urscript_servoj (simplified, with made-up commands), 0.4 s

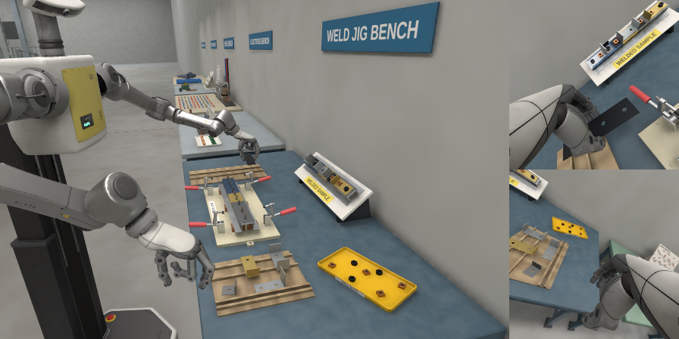R joints 7 96 -48 122 22 -33 80, 489 -500 187, 0 0 -100, 100 -9 0, 58, tips 13 14 134, 25 88 136, 6 88 136, -11 44 71. L joints 19 61 -36 98 31 -50 50, 641 471 123, 4 1 -100, -99 -13 -4, 35, tips 14 -24 134, 25 -75 136, 7 -75 135, -12 -47 60. Torso joints 914. Base. Camera 633 -1065 649, 2 93 -36, 100 -3 -3
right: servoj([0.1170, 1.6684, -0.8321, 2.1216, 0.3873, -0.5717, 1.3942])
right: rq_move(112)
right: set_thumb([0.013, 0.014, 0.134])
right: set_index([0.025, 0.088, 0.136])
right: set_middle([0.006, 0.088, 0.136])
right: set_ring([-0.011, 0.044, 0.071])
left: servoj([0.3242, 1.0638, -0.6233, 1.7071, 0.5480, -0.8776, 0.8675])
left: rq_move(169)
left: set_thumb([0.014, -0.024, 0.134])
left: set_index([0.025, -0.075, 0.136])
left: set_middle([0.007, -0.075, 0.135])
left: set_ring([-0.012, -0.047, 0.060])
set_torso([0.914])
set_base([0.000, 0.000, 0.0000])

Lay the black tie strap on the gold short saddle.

right: servoj([0.1158, 1.6667, -0.8319, 2.1202, 0.3849, -0.5711, 1.3947])
right: set_thumb([0.012, 0.014, 0.134])
right: set_middle([0.006, 0.089, 0.136])
left: servoj([0.3353, 0.9557, -0.6704, 1.8907, 0.3684, -1.1095, 1.0524])
left: rq_move(204)
left: set_thumb([0.015, -0.039, 0.131])
left: set_index([0.025, -0.068, 0.134])
left: set_middle([0.007, -0.069, 0.133])
set_base([0.000, 0.000, -0.0001])
